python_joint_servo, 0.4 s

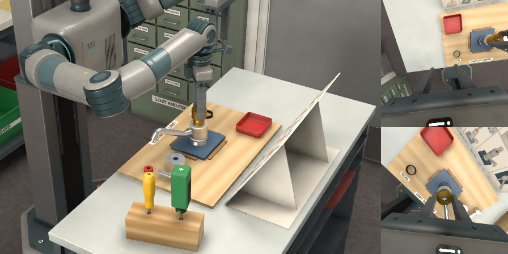R joints 104 26 -82 104 -75 100 -142, 554 -83 134, 0 0 -100, 66 -75 0, 46. L joints 119 36 -83 108 -59 105 -102, 487 160 253, 0 0 -100, 1 -100 0, 63. Torso joints 595. Camera 1344 -1508 1150, -42 72 -55, 86 51 1
right.servo_j([1.808, 0.462, -1.437, 1.810, -1.313, 1.747, -2.481])
right.gripper.move(0.046)
left.servo_j([2.085, 0.633, -1.445, 1.893, -1.030, 1.829, -1.774])
left.gripper.move(0.063)
torso.move(0.595)

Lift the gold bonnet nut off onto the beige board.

right.servo_j([1.912, 0.499, -1.469, 1.715, -1.236, 1.782, -2.542])
right.gripper.move(0.036)
left.servo_j([2.084, 0.632, -1.446, 1.893, -1.031, 1.828, -1.773])
